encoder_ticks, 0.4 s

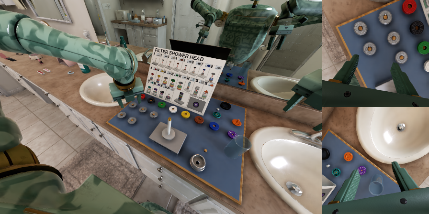R joints 124 46 -100 107 -129 120 64, 506 -252 256, 21 -21 -96, -72 -70 -1, 64. L joints -36 125 44 130 116 -91 -39, 421 300 167, 19 21 -96, 74 -68 0, 64. Torso joints 295. Base. Camera 157 33 492, 64 29 -71, 42 -91 0
3460,2566,912,3262,586,3413,2773,64,1641,3468,2549,3529,3368,1013,1607,64,295,0,0,2048

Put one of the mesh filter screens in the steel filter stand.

3414,2634,952,3393,619,3183,2448,64,1480,3431,2599,3511,3070,1252,1061,64,294,0,0,2048
